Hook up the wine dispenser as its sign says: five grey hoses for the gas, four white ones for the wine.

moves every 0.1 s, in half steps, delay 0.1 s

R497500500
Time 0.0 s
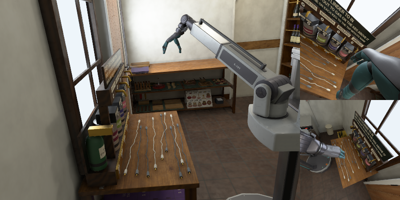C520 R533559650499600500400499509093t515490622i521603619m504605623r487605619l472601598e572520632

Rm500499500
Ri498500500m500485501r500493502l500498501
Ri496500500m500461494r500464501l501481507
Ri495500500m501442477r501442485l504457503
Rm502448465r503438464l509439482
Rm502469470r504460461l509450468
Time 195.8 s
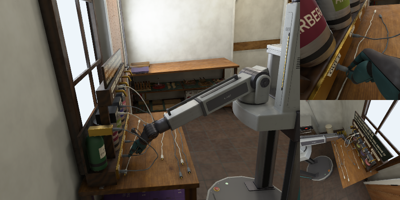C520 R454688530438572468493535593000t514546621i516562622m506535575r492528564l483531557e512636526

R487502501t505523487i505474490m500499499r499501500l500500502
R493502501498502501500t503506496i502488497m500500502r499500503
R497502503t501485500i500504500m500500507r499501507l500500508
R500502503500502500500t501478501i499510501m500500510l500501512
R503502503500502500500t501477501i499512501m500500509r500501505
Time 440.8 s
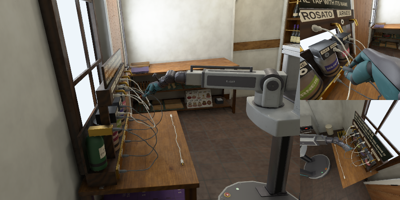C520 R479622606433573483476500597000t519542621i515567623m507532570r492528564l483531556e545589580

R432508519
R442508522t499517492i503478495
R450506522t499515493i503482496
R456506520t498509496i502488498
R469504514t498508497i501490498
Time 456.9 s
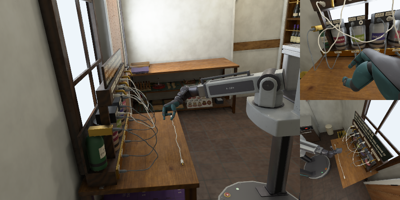C520 R516655573486569429401495515014t515524622i515570623m506537586r491531578l482532570e571617594

R516564417499474498500
R516564417499474498500t500503500i500499500
R516564417499476498500t500505500i500497500
R515562420499476498500
R514558424499478498500i500497500
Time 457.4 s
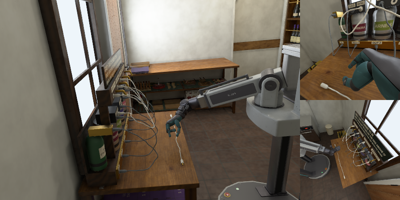C520 R522672549503568426400496492012t515526622i515569623m506537586r491531578l482532570e568632581

R511548437499482498500t500507498i501494499m500499499r500500499
R509536452500486500500t499500500i499500500m500500501
R505522472500490500500t500504499i500496499m500499500
R501510489t501512496i502487497m500499497r500499496l501500498
Rt500498501i500501500m500501500r500499500l500500501
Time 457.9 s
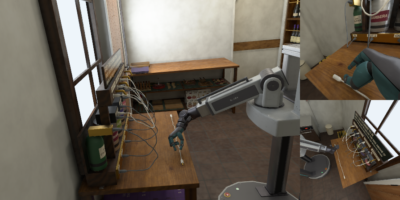C520 R526684534515567427403496476005t515531621i515565623m506536587r491532578l482532570e565642572

Rt500504499i500497500m500500499r500499499l501500500
Rt499491503i498509502m500501502r500500501l500500502
R501506492i499505501
R506516473
R511528458
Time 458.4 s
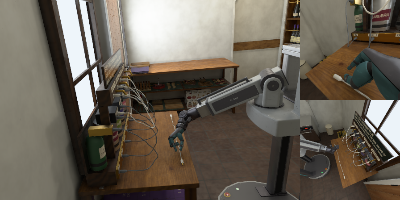C520 R526685532515567427403496476004t515532622i515564623m506536586r491531578l482532570e565643571

R513538448t500499500
R510542457
R504542478
R501530492
R499514498
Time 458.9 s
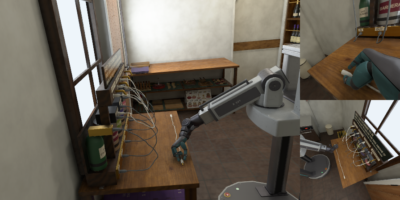C520 R529695522515567427403496476007t515529622i515566623m506537587r491531578l482532570e567651563

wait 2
Rt497499500
R500500500t497501500i500498500
Rt498504500i501495499
R497502500
R497506500t498504500
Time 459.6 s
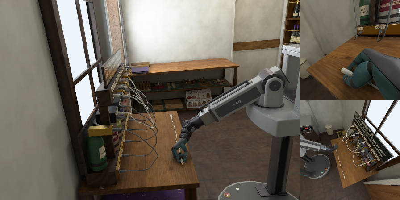C520 R529696521515567427403496476005t517531622i515564623m506537587r491531578l482532570e568652562

R498506501t498504500i500502500
Rt497502500i499504501
Rt497508497i500496499m500499497r500499497l501500498
Rt499516493i502487497m500498496r500499496l502499496
Rt499519492i503483495m500498496r500499496
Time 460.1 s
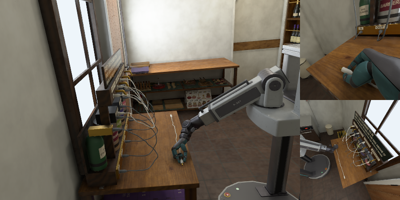C520 R529697522516567427403496476001t518534622i515564622m506536586r492531578l482532570e567652562

Rt499516494m500498496r500499496l502499496
Rm500498496r500499496l501499496
R498500501i502484496m500499496r500499496l501499496
R498480501t500514494m500499496r500499496l501499496
R500456503m500499496r500499496
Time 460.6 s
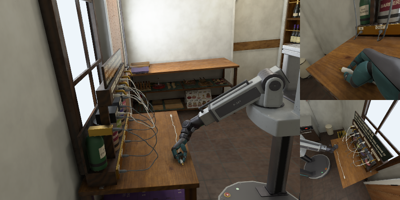C520 R529697521515567428403496476000t518538621i516563622m506533580r492529572l484530563e567652562

R502434514500506497500t501508497i502489497m500499496r500499496l500500498
R499424530499514496500t501503499i501495499m500499496r500499496l500501498
R482436555500524494500t501505499i501494499m500499496r500499496
R462454578501532492500t501507497i501492498m500499496r500500496l500501499
R456458589499534490500t501510496i501489497m500500497l500501499
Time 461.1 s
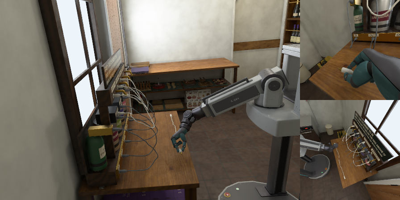C520 R528680528510567427401499486000t517536621i516563622m507532574r492528568l484530558e571638566

R457456591498534491500t501512495i501487497m500501498
R463452591499534493500t502513495i502486497m500501498r500500497
R467448590501534492500t502515494i503484496
R471444589498532491500r500501498
R476442588498532491500i502485496
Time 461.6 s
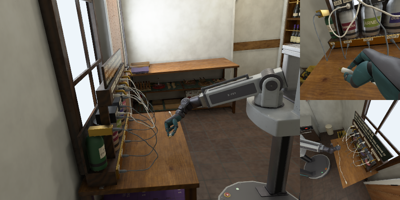C520 R516667553491566426402508518000t517537621i516562622m507533570r492528565l483531557e570625578

R479438585499532493500r499501498
R483434584498530494500
R489430581496530493500
R492426579496530493500
R495424576498530494500
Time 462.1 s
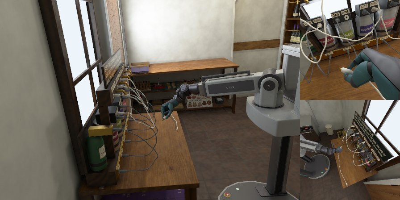C520 R511649577475566429412516545000t517537621i516562622m507533570r492529564l483531557e571609590

R499422572496532495500
R497420564495534494500
R492422552493536492500
R484434533495536494500
R476450513495538494500
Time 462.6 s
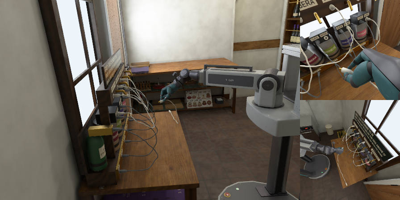C520 R510627596458565436432523569000t517537621i516562622m507533570r492529564l483531557e573590596

R465468488495538494500
R458486470495538497500t503515494
R459502459495538497500
R458512455496536495500t503512495i502488497r500500498
R440514470496532495500t502506498i501494499
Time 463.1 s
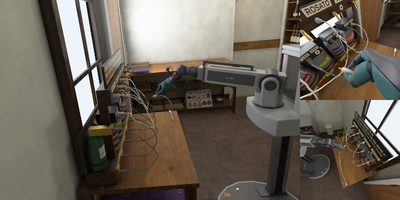C520 R500619592441564451461530587000t518537621i516562622m507533570r492529564l483531557e566583583

R419510489496526498500t501504498i500496499
R408508495496516498500t500504499
R405508495499510498500t501507498i501494499
R410510494t501509497i501492498
R420510493t501512496i501490498
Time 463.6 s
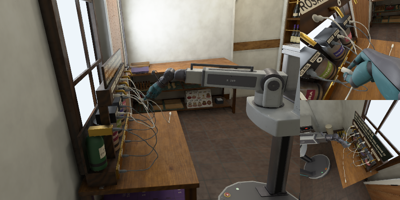C520 R479622588434565463481534592000t518536621i516563622m507533570r492529564l483531557e544584574

R429510495t502513495i502488497
R438508499t501514494i502485496
R446506499t501511496i502487497
R457506500t501509496i502489497
R476502500t500503499i500495499
